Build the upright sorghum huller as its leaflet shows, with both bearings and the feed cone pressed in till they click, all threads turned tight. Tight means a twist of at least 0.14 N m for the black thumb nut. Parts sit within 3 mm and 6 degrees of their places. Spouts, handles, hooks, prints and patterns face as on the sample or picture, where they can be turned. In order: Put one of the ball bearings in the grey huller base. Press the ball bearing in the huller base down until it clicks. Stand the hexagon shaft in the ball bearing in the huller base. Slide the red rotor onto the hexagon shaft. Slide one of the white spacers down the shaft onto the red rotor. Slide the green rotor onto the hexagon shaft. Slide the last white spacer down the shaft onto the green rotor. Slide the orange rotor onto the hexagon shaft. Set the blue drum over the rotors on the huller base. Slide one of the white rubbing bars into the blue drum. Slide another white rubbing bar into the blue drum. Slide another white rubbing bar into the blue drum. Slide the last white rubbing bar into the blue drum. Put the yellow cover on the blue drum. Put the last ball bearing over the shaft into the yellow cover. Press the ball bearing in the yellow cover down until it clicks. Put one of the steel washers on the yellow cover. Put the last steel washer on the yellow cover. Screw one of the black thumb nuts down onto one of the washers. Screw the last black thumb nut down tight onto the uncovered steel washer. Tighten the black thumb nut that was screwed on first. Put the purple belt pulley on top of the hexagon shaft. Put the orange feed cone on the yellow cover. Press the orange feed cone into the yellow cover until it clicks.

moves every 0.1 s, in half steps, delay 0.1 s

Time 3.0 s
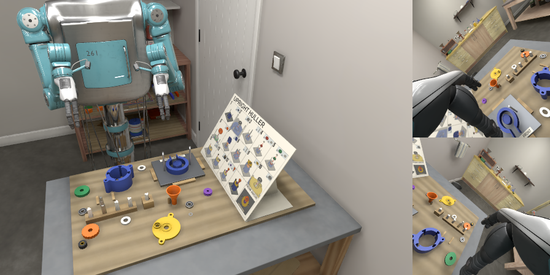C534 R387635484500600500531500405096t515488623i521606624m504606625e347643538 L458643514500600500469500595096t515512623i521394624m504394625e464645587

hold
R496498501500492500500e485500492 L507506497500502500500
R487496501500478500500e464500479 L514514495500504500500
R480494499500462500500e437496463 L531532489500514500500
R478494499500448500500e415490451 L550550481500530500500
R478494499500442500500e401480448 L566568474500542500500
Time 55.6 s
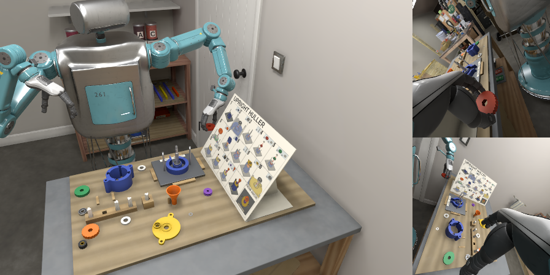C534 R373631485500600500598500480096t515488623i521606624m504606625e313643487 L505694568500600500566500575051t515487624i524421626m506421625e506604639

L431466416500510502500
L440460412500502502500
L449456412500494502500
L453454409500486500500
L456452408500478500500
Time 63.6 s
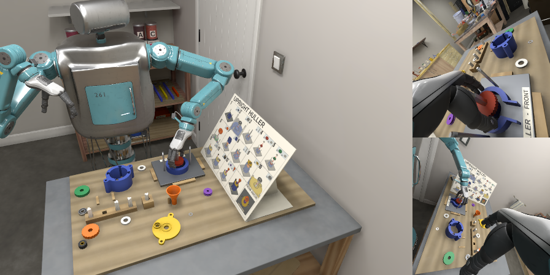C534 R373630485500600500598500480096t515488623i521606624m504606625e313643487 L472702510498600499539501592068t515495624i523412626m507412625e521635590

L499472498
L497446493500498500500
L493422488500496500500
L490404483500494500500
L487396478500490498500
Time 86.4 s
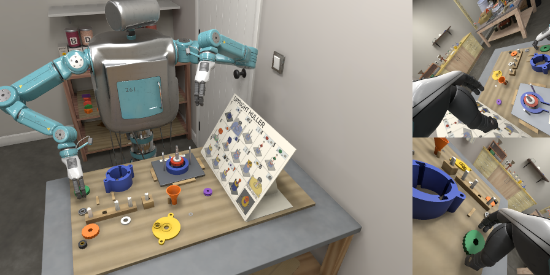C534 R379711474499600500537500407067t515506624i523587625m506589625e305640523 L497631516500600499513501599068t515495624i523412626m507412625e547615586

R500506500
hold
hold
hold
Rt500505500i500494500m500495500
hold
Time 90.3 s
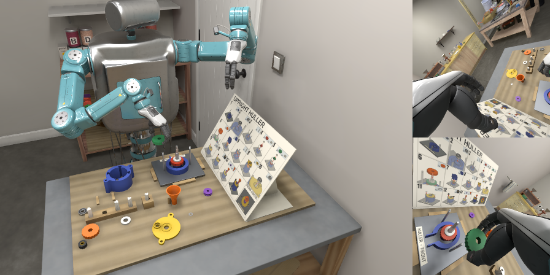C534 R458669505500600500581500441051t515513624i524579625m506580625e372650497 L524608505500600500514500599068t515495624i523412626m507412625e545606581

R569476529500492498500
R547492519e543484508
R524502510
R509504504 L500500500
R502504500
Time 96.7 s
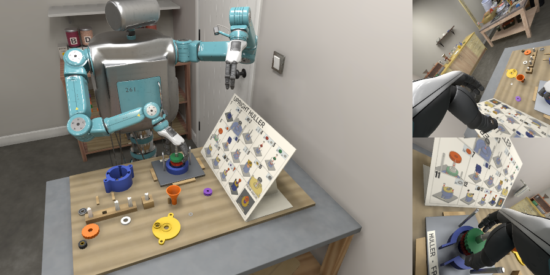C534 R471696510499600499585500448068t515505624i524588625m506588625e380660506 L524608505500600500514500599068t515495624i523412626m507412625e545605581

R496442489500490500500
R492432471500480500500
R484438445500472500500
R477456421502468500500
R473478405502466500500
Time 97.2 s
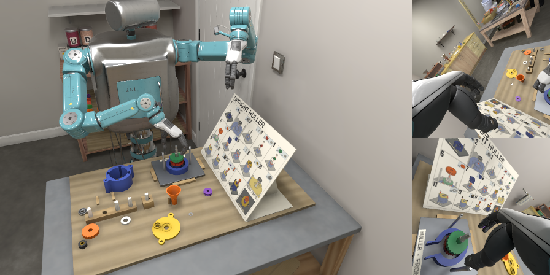C534 R469682502499600499593500462068t515505624i524588625m506588625e377652499 L524608505500600500514500599068t515495624i523412626m507412625e545605581

R471498403500468498500
R473516412500472498500
R481524434500478500500
R490526463
R497520487
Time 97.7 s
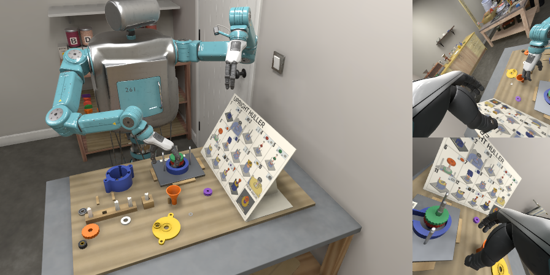C534 R462684481500600500599500486068t515505624i524588625m506588625e369646495 L524608505500600500514500599068t515495624i523412626m507412625e545605581

R499512498
hold
R500500500
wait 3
R500498500
Re499502496 L500498500e500500498
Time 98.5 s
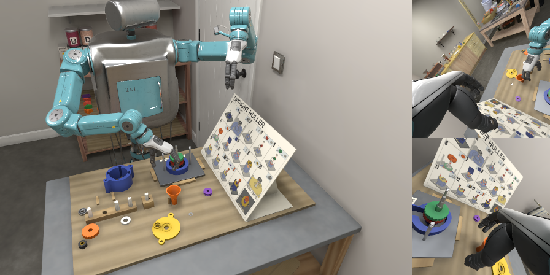C534 R462686480500600500599500486068t515505624i524588625m506588625e368647496 L524608505500600500514500599068t515495624i523412626m507412625e545605581

Re500506492 Le499502496
R500500500e500512490 Le498508491
Re500516490 Le499512487
Re501518488 Le497514485
Re502522484 Le498514483
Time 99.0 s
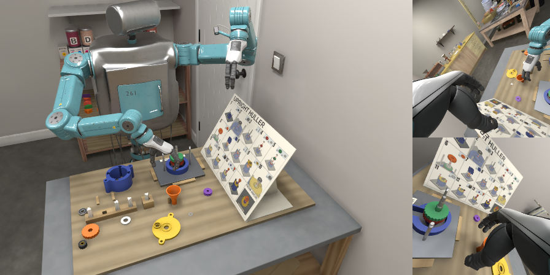C534 R462685480500600500599500486068t515505624i524588625m506588625e368649494 L524608505500600500514500599068t515495624i523412626m507412625e545607579

R500498500e502524482 L500498500e496516483
Re503526480 L500498500e496518481
Re505526481 Le495518478
Re505528481 Le495518478
Re506526481 Le494518480
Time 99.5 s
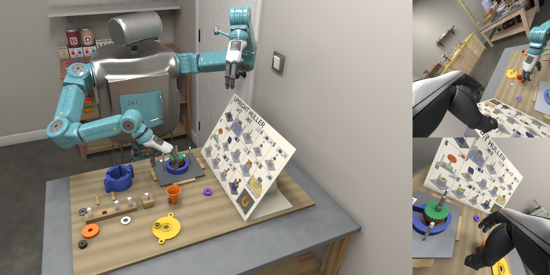C534 R462685480500600499599500486068t515505624i524588625m506588625e369656489 L524608505500600500514500599068t515495624i523412626m507412625e544612575

R500500500e506526481 L500500500e494516480
Re506524481 L500500500e494516480
R500500500e506522483 Le494514482
Re508520485 Le493512484
R500500500e507518487 L500502500e494510488
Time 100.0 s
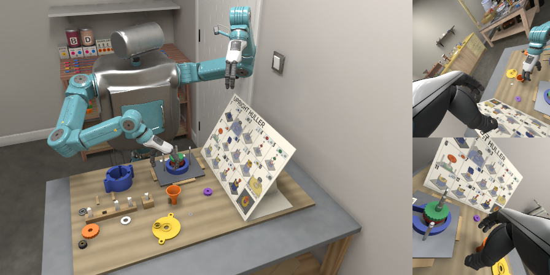C534 R462685480500600499599500486068t515505624i524588625m506588625e371662484 L524608505500600500514500599068t515495624i523412626m507412625e542616569

R500502500e504514491 Le496508491
Re504510493
R500502500
hold
hold
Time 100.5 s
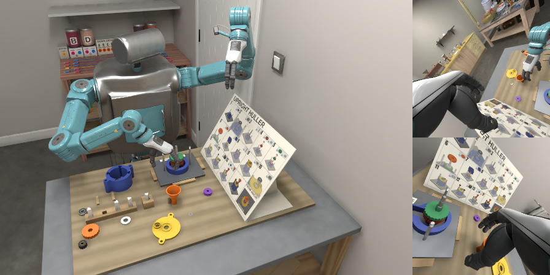C534 R462685480500600500599500486068t515505624i524588625m506588625e372665482 L524608505500600500514500599068t515495624i523412626m507412625e541618567

hold
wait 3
Rt500499500i499502500m500496499
Rt500494501i497508501m499482492
Rt500487500i494513500m499461471
Rt500485499i494514498m500462456
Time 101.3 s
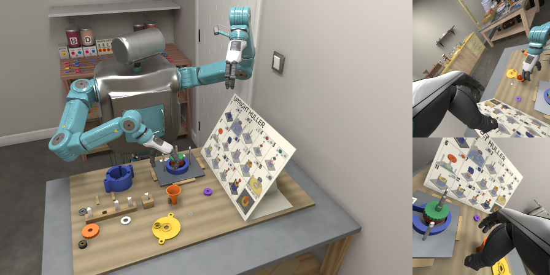C534 R462686480500600500599500486068t515503625i523592626m506581623e372665482 L524608505500600500514500599068t515495624i523412626m507412625e541618567

Rt500489498i494509498
Rm501493481
Rm500498493
Rm500500495
Rm500500496
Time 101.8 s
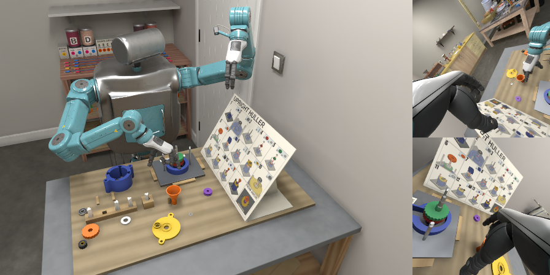C534 R462686480500600500599500486071t515488623i515605624m506543579e372665482 L524608505500600500514500599068t515495624i523412626m507412625e541618567

hold
Rm500500499
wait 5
R496494493t500503501i500490502
R486490480t500508501i500484501
R469500458504500499500t500511501i500483495
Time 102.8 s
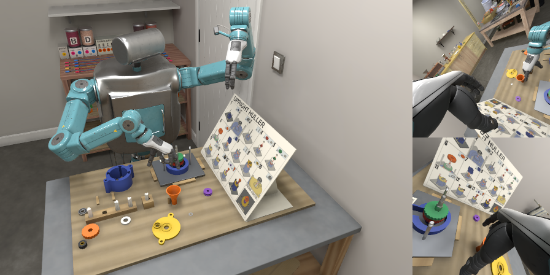C534 R461685479500600500599500486068t515489623i515600625m506543575e372665482 L524608505500600500514500599068t515495624i523412626m507412625e541618567

R453514436509500498500t500512500i500486489
R441524416511500498500t500510498i501488484
R435528409513500499500t500510491i500496492
R434532406513500499500t500513483i500497494
R434536406513500499500t500510485i500498497
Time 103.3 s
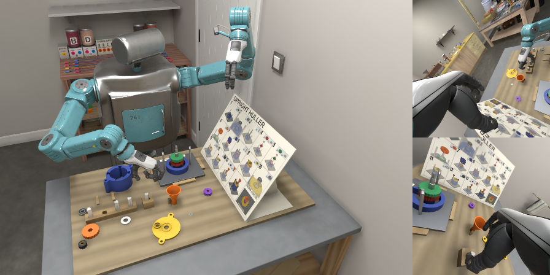C534 R448689460501600508599500486039t516508620i516579610m506543575e362667483 L524608505500600500514500599068t515495624i523412626m507412625e541618567

R437544409513500499500t500504498i500498498
R440554416511500498500t500501503i501495498m500500498
R450566431511500498500t500501498i500500499m500500499
R463572448508500500500t499503496i500498499m500500499
R479562468504500499500t500499497i500502501m500500501
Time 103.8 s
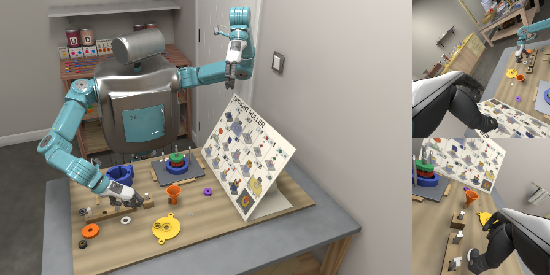C534 R432703440503598520599500486028t516516610i516576607m506543573e360669483 L524608505500600500514500599068t515495624i523412626m507412625e541618567

R489546485t500499500i500500501
R497526495t501500498i500502500 L500500500
R500514500500500502500i500501500
Rt500501498
R500502500
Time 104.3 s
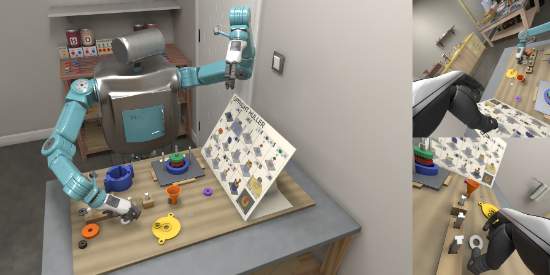C534 R430712437503598521599500486029t516517607i516577607m506543574e363671484 L524608505500600500514500599068t515495624i523412626m507412625e541618567

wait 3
R500510500
R501518502
R501524502
R500522502
R500518500
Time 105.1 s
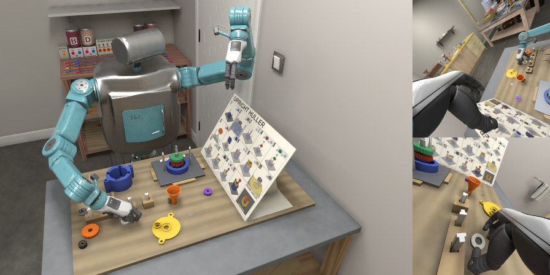C534 R431715437503598521599500486028t516517607i516577608m506543574e363673485 L524608505500600500514500599068t515495624i523412626m507412625e541618567

R500510500
R500504500
hold
hold
hold
R500502500t500499500
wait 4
Rt500505500i500495500
hold
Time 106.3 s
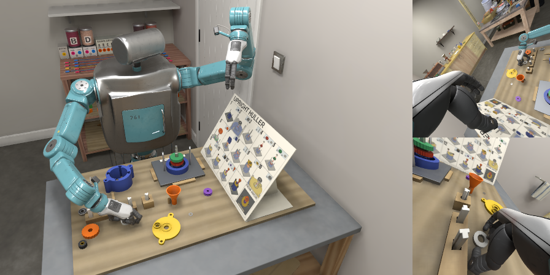C534 R431717437503598521599500486028t516517607i516577608m506543574e363674485 L524608505500600500514500599068t515495624i523412626m507412625e541618567

Ri501495500
R500502500t501503500i501495500
Ri501495500
Ri500495500
Rt500499500i500499500
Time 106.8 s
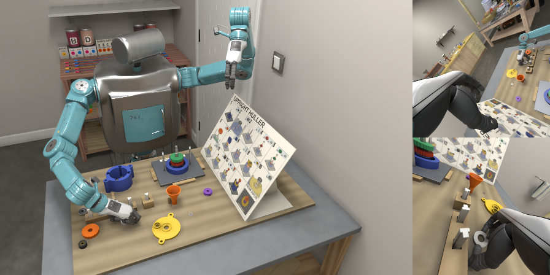C534 R430718437503598521599500486020t517522606i517569608m506543574e363674485 L524608505500600500514500599068t515495624i523412626m507412625e541618567

Rt500501499i500498498m500500497
Rt500502499
Rt500505499i501495499m500500497
Rm500500497
Rm500500497
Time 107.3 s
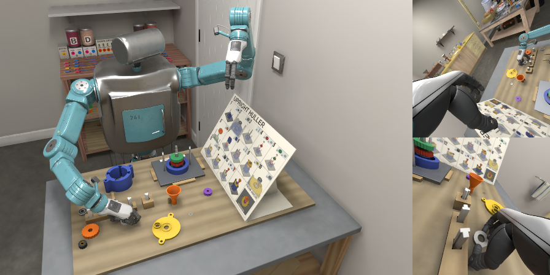C534 R430718437503598521599500486018t517523606i517569607m506544571e363674485 L524608505500600500514500599068t515495624i523412626m507412625e541618567

Rm500500497
R500500500m500500497
R500488500m500500497
R502472500
R503444505498502500500m500500497
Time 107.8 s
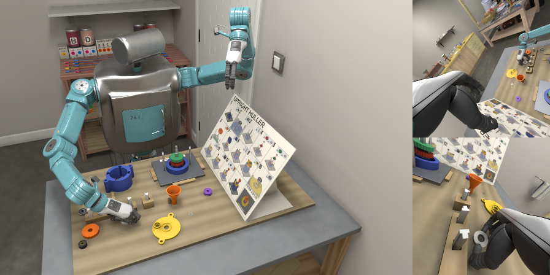C534 R430716437503598521599500486018t517523607i517569608m506544566e363674485 L524608505500600500514500599068t515495624i523412626m507412625e541618567

R506420512500504500500
R511408521500506500500
R519408533500510500500m500501499
R527418550500512500500
R534426564502512500500
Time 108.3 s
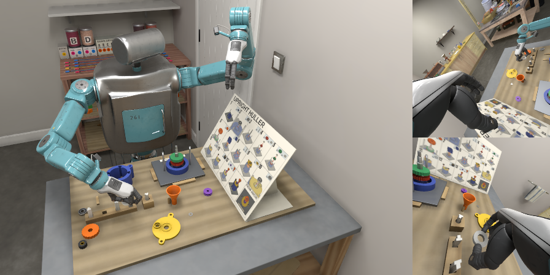C534 R434695443504598520598500480018t517523607i517569608m506544563e359668483 L524608505500600500514500599068t515495624i523412626m507412625e541618567

R540442575502512499500
R544458582500512498500e497492497
R547472587500512500500
R549478589502512500500
R551482590502512499500
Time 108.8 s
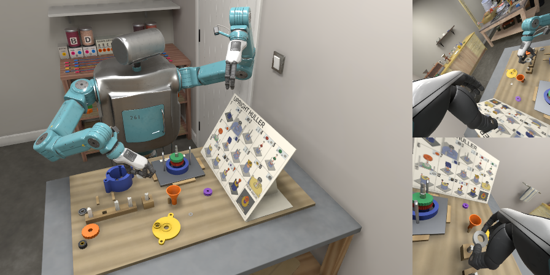C534 R445683463506598519595500470018t517523607i517569608m506545563e357666483 L524608505500600500514500599068t515495624i523412626m507412625e541618567

R551484590502510499500
R551484590500510500500
R550484592500512500500
R550486592502512500500
R549486589502512500500
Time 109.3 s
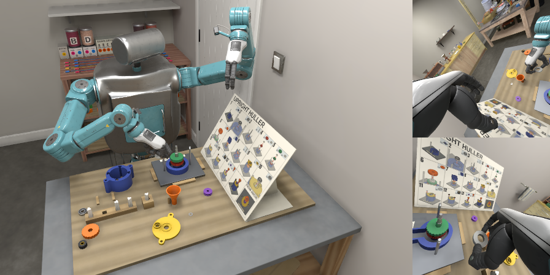C534 R459679487508598518592500460018t517523607i517569608m506545563e367666482 L524608505500600500514500599068t515495624i523412626m507412625e541618567

R549484588500510498500
R546484583500508498500
R537488568
R526494547500502500500
R514496526
